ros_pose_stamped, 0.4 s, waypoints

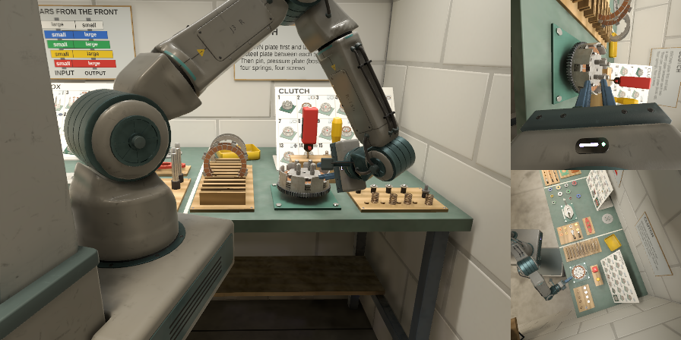R 497 -242 884, 70 60 -38, 30 25 92, 18. Base. Camera -351 -319 1155, 91 27 -31, 29 -96 1
pose: {position: {x: 0.4970, y: -0.2421, z: 0.8844}, orientation: {x: 0.350, y: 0.755, z: 0.505, w: 0.229}}
gripper: {position: 0.0181}
base: {forward: 0.0000, left: 0.0000, turn_left: 0.000}

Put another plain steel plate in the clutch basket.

pose: {position: {x: 0.4944, y: -0.2448, z: 0.8941}, orientation: {x: 0.389, y: 0.840, z: 0.344, w: 0.155}}
